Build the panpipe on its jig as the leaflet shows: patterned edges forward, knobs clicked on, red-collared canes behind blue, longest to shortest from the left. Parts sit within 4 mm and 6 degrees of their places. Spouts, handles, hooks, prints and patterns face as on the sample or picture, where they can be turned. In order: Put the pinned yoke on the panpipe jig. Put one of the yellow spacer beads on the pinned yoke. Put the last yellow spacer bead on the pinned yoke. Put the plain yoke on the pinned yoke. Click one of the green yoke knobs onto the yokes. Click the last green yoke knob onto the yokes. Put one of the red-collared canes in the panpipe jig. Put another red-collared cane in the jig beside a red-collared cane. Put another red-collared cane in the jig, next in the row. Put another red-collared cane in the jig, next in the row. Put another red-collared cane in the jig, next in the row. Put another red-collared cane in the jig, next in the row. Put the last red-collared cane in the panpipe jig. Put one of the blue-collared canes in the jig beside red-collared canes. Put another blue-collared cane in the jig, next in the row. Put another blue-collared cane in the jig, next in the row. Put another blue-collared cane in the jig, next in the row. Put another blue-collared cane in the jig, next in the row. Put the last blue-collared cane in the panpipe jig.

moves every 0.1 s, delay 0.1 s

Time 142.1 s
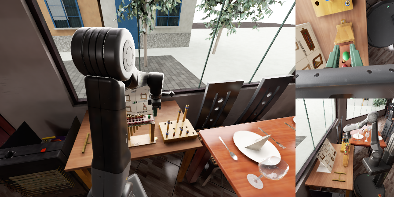C535 R512625384500600500507500400022e480516314

R548523498500507499500
R547524498500507499500
R545527498500507500500
R539534498500507500500
R532540499501507499500
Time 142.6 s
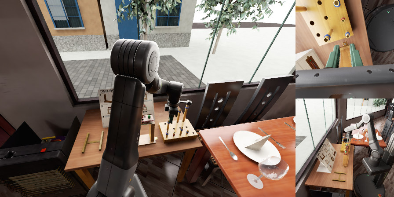C535 R540640383499600499493499400022e494523326

R522544499501506499500
R513543499500505499500
R506533499500504499500
R501521499
R499510499
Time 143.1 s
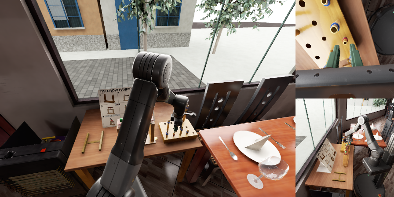C535 R549661383500600500483500401022e505534337

hold
hold
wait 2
R500505499
R500511499
R499516499
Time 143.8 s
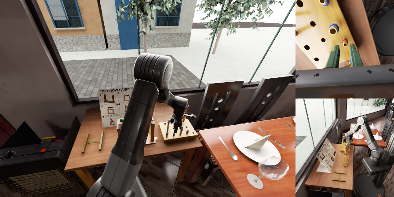C535 R549664383500600500483500401022e506536339

R499518499
R499516499
R500512499
R499506499
hold
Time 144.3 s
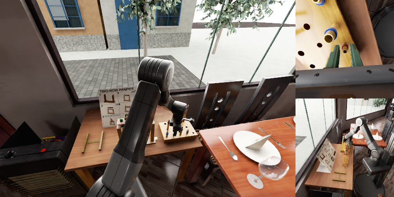C535 R549672383500600500483500401022e508540343

hold
R500499499500501500486
hold
R500499499500500500500
hold
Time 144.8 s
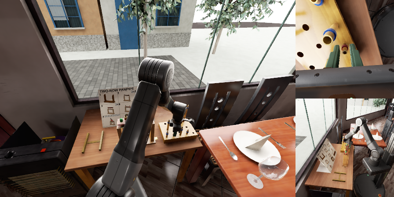C535 R549673383500600500483500402022e509540344

R499499499500500500496
hold
hold
R500500500500500500504
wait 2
R499499499
hold
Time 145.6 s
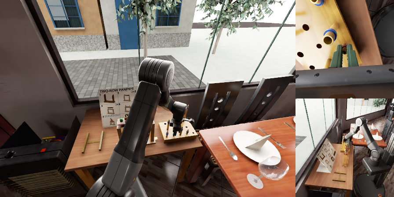C535 R549673383500600500483500402010e509540344

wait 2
R500492499
R500483499
R499474499
R499468500
R497462500
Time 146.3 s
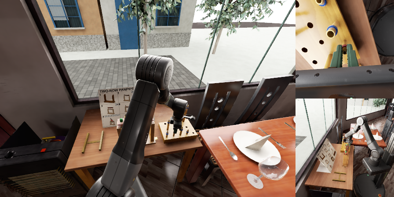C535 R549667383500600500483500402010e507537340

R493459499
R483458500
R473458501
R467460500
R465461500
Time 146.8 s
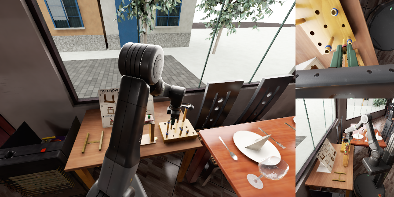C535 R541643383500600500483500402010e497526329

R465462501
R465461501
R465461500
R465462500
R465462501
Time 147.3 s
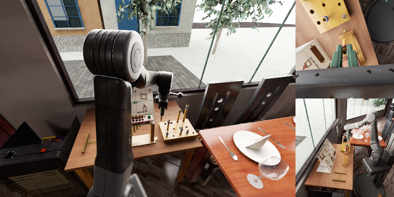C535 R522622384500600500483500402010e484517316

R465462501
R464462501
R464465500
R467483500
R473504500
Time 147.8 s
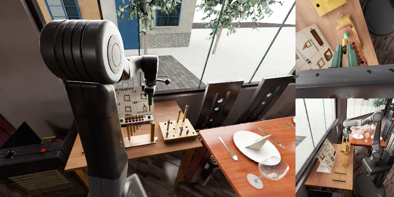C535 R505604385500600500483500402010e476513303

R484515501
R494515500
R499509499
hold
hold
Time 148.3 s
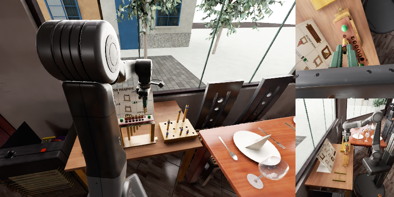C535 R498609385500600500483500402010e474513304

R500507500
R501515500
R501518499
R500516499
R499513499
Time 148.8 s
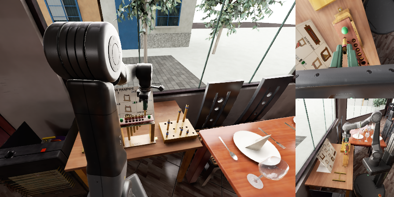C535 R498615385500600500483499402010e475513306

R499509499
R499505499
R500501499
hold
hold
R499504499
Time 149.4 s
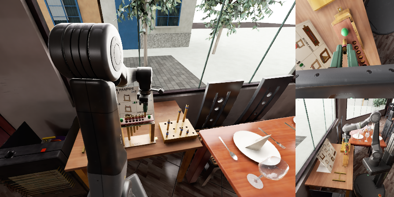C535 R498619385500600500483500402010e475514308

R499509499
R499512500
R500513499
R500513499
R500513499
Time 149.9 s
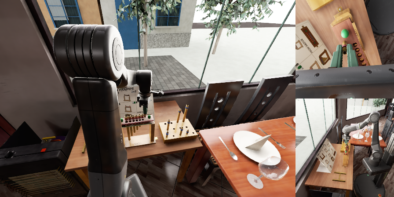C535 R498623385500600500483500402010e475515311

R499512499
R499510499501500500510
R500506499500500500506
hold
hold
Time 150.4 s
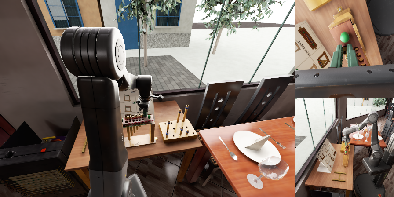C535 R498629385500600500483500402018e475516314

R499499499
hold
hold
hold
R500491499
R501481500
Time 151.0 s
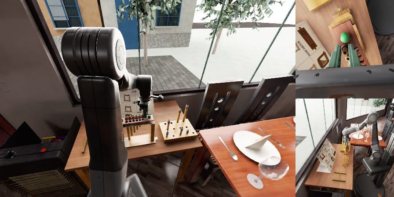C535 R498629385500600500483500402016e475516314

R508471503501502500500
R519468507500505500511
R533479513500507500500
R544494518500508500500
R550501521500508500500
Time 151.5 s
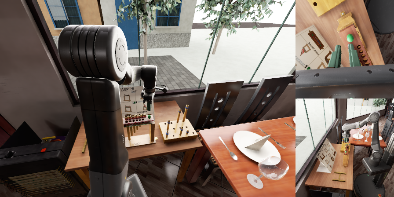C535 R506617389500600500477500403016e478515312

R551502521500507500500
R550502520500507499500
R550502520500507499500
R550502520500507499500
R550503520501507500500
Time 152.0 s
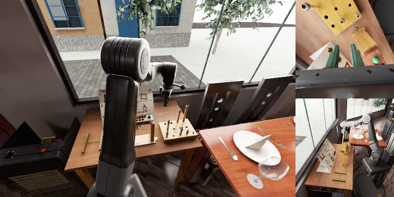C535 R530618399500600500464499407024e490523327

R550503520501507500500
R550502520500507499500
R550502520500506499500
R548503520501506499500
R543510518501507500500
